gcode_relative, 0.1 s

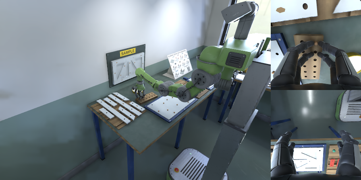R 150 -602 129, 0 0 -100, 0 100 0, 126, tips 18 -74 147, 18 74 147, -18 74 147, -18 -74 147. L 638 136 37, 0 0 -100, 99 -11 0, 10, tips 18 13 146, 18 -13 147, -18 -13 147, -18 12 147. Base. Camera -185 959 809, 63 -59 -51, -68 -73 0

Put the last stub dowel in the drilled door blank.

T2 G91 G1 X0.0 Y0.0 Z0.0 A0.0 B0.0 C0.0 S2.8
T2 M100 (index) 0.0 -0.9 0.1
T2 M100 (middle) 0.0 1.2 0.0
T2 M100 (ring) 0.0 -1.2 0.0
